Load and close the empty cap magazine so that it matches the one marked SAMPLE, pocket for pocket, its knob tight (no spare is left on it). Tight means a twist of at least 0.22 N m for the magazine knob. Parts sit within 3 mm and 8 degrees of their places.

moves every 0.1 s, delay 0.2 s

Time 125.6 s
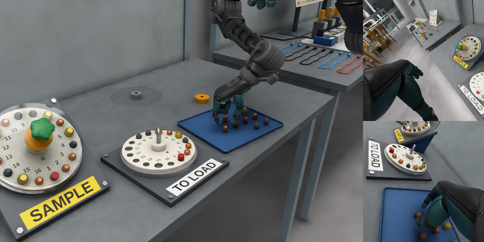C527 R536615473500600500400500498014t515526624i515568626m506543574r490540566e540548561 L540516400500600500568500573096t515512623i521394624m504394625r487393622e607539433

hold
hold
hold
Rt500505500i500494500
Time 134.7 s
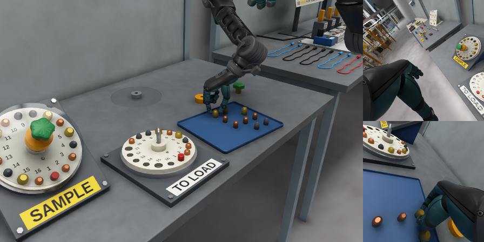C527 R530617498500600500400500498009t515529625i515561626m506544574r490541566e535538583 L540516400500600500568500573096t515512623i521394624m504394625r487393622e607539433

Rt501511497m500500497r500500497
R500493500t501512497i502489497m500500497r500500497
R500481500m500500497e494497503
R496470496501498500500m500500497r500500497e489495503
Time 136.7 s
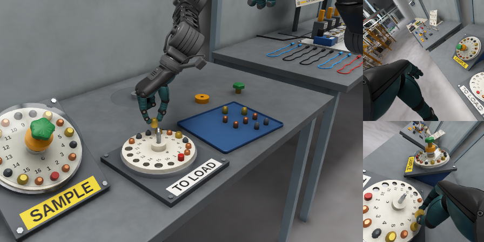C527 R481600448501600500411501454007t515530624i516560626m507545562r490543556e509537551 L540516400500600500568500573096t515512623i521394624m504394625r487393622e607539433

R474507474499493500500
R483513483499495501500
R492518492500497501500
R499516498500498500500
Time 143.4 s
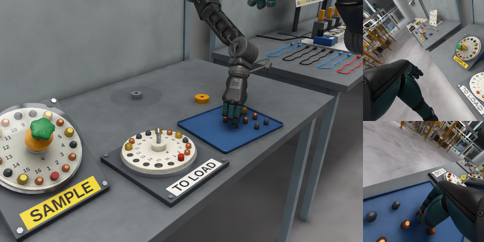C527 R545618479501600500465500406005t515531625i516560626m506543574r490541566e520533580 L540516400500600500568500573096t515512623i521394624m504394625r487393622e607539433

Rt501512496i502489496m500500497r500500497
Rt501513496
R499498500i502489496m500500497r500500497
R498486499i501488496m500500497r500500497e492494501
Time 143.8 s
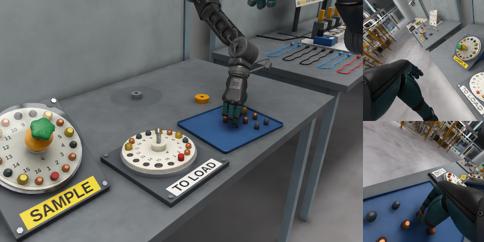C527 R545618480501600500465500406004t515532624i516558626m506543572r490541564e520533580 L540516400500600500568500573096t515512623i521394624m504394625r487393622e607539433

R494473498500501500500m500500497e488491502
R479470491500503500500m500500497r500500497e484490500
R464475484500505500500t501508498i502492497m500500497e481491494
R453481479500506500500t501505499i501495499m500500497r500501498
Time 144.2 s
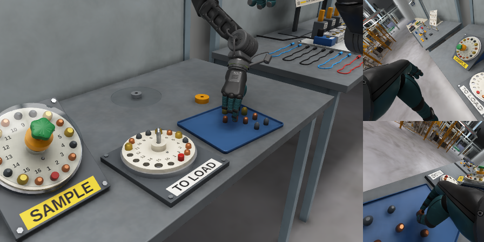C527 R543611479501600500464500407003t515532624i516558626m506543568r490541560e517531580 L540516400500600500568500573096t515512623i521394624m504394625r487393622e607539433

R450486478500506500500m500501498
R448488478500506500500t500505499m500501500r500501500
R448488477500506500500
R449488474500506500500
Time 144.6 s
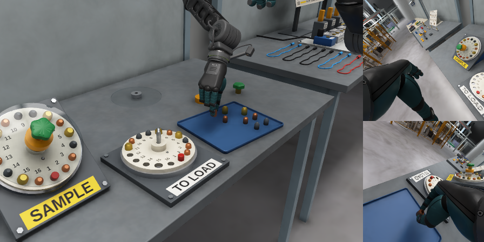C527 R524604470501600500456500410005t516532624i516559626m506544565r490542558e509528577 L540516400500600500568500573096t515512623i521394624m504394625r487393622e607539433

R451488472500507501500e485499478
R454488468500507501500
R456488465500506500500
R460488461500506500500
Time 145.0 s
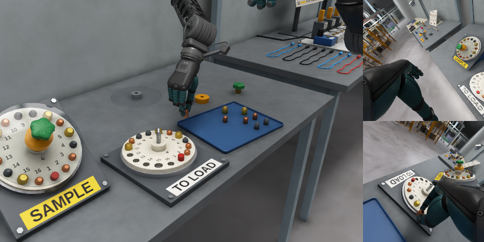C527 R502599459501600500448500415005t515532624i516559626m506545566r490542558e503526569 L540516400500600500568500573096t515512623i521394624m504394625r487393622e607539433

R461488459500506501500t501507498i501493497r500500501
R462488458500507501500t501508498i501491497r500501500
R462490459500507500500t501509498i501491497m500500499r500501499e495501457
R464499460499506500500t501510497i501490497m500500498r500501498e498500456
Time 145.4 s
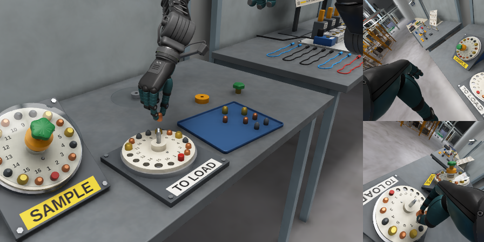C527 R485594443501600500440501420005t515532624i516558626m506545566r490542559e499529555 L540516400500600500568500573096t515512623i521394624m504394625r487393622e607539433

R468511465499506501500t501511497i502489496m500500497r500500498e503501458
R481525478500505501500t501512497i502488496e508506468
R492534491500504501500r500500499e511509480
R499534499500503500500
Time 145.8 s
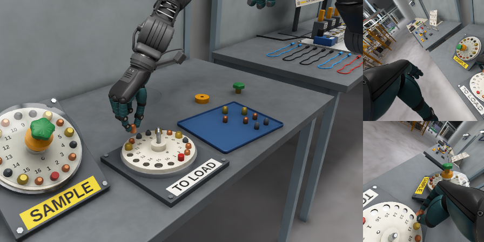C527 R471595427501600500433500426004t516532624i516558626m506545564r490543557e499529537 L539516400500600500568500573096t515512623i521394624m504394625r487393622e607539433

R500527501
R500514500t501510497i502490497
R500505500t500506498i501493498
Rt500505498i500494498m500500501r500500501
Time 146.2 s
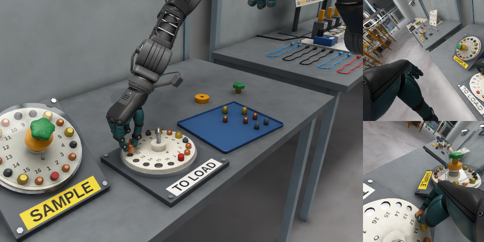C527 R470608426501600500431501428004t516532624i516558626m506545563r490543556e503532530 L540516400500600500568500573096t515512623i521394624m504394625r487393622e607539433

Rm500500502r500499502
Ri501494498m500500503
R499501501r500499502
R498503502
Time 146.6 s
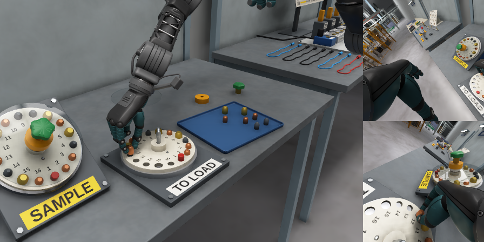C527 R470608426501600500431501428005t515531624i516558626m506545564r490542558e503533530 L540516400500600500568500573096t515512623i521394624m504394625r487393622e607539433

R498504502
R499504500
R500504499
R500504500
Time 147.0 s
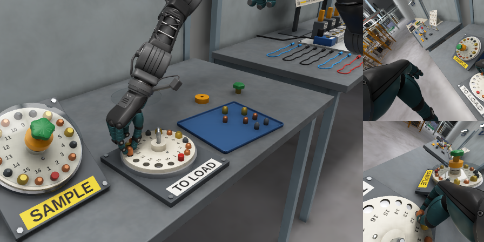C527 R469610427501600500431501428005t515531624i516558626m506545566r490542559e503533530 L540516400500600500568500573096t515512623i521394624m504394625r487393622e607539433

hold
hold
hold
hold
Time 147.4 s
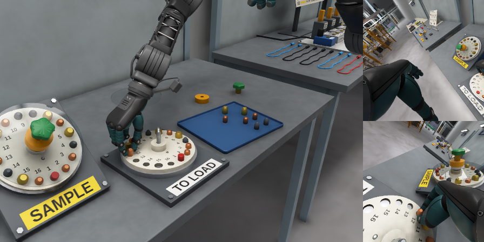C527 R469611426501600500431501428004t515532624i516558626m506545566r490542559e504533529 L540516400500600500568500573096t515512623i521394624m504394625r487393622e607539433

R500497500
R500494500m500499501
R500493500
R500494500
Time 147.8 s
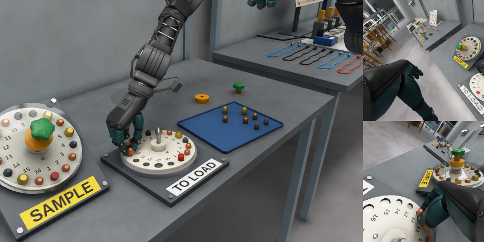C527 R469610427501600500431501428004t515532624i516558626m506545566r490542559e504533529 L540516400500600500568500573096t515512623i521394624m504394625r487393622e607539433

hold
hold
hold
R499501501495500497500
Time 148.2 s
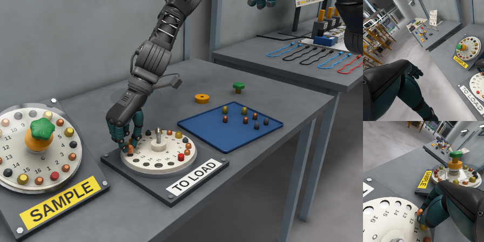C527 R469608427501600500431500428003t515532624i516558626m506544567r490542559e503533530 L540516400500600500568500573096t515512623i521394624m504394625r487393622e607539433

R498501502490500494500
R498502504488500493500
R498502502488500492500
R498502502488500492500
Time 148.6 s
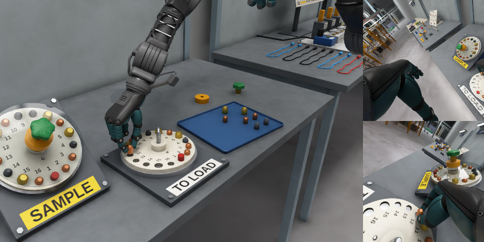C527 R469608427506599491431498428003t515532624i516558626m506544567r490542559e503533533 L540516400500600500568500573096t515512623i521394624m504394625r487393622e607539433

R498502502488500493500
R498501502492500496500
hold
hold
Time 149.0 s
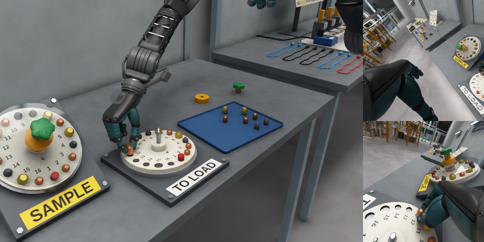C527 R469609427516595475430493429003t515532624i516558626m506544567r490542559e503533538 L540516400500600500568500573096t515512623i521394624m504394625r487393622e607539433

hold
R501501501
R501502501
R500504500
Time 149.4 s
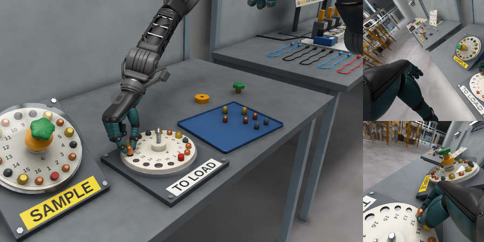C527 R469609427517595474430492429003t515532624i516558626m506544567r490542559e502533538 L540516400500600500568500573096t515512623i521394624m504394625r487393622e607539433

R500505500
hold
R500501500
hold
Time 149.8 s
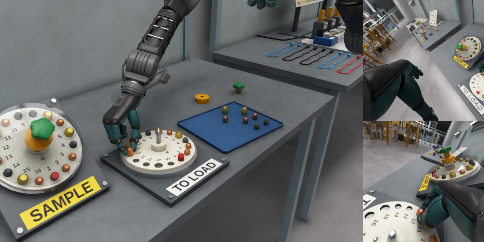C527 R469611427517595474430492429003t515532624i516558626m506544567r490542559e503533538 L540516400500600500568500573096t515512623i521394624m504394625r487393622e607539433

hold
hold
Rt500502500i500497500
Rt500499500i500499500
Rt500498500i500502500
